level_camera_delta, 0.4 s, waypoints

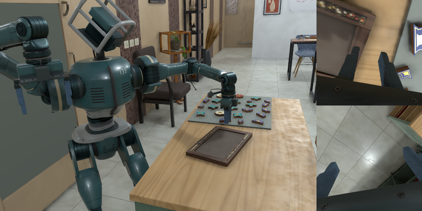R -325 231 724, 0 100 0, 87 0 50, 110. L 321 525 1261, 1 100 -1, 47 0 88, 34. Base. Camera 1384, -2 32 95, 100 5 0

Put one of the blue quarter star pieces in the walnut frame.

R500500500 L583479556499448501499 B500500500
